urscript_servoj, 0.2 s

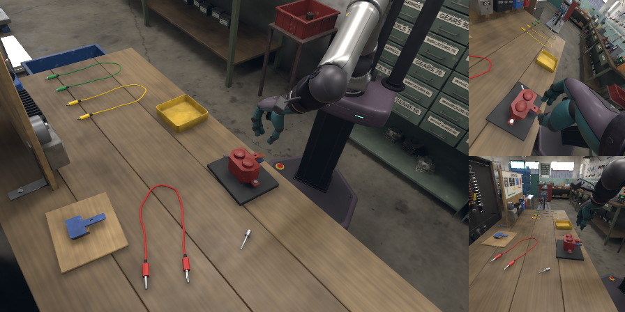R joints 1 34 2 72 -35 87 122, 580 -112 166, 8 -2 -100, -40 -92 -2, 25, tips 15 25 124, 23 65 125, 6 65 124, -10 40 65, -21 40 58. Torso joints 619. Base. Camera 1225 79 741, -65 -27 -71, -47 88 9
servoj([0.0189, 0.5971, 0.0313, 1.2619, -0.6166, 1.5120, 2.1285])
rq_move(188)
set_thumb([0.015, 0.025, 0.124])
set_index([0.023, 0.065, 0.125])
set_middle([0.006, 0.065, 0.124])
set_ring([-0.010, 0.040, 0.065])
set_little([-0.021, 0.040, 0.058])
set_torso([0.619])
set_base([0.000, 0.000, 0.0000])

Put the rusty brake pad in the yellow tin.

servoj([0.0357, 0.6414, 0.0150, 1.3289, -0.5839, 1.4987, 2.1630])
rq_move(189)
set_thumb([0.015, 0.024, 0.125])
set_index([0.024, 0.069, 0.126])
set_middle([0.006, 0.069, 0.125])
set_ring([-0.010, 0.040, 0.066])
set_little([-0.021, 0.040, 0.059])
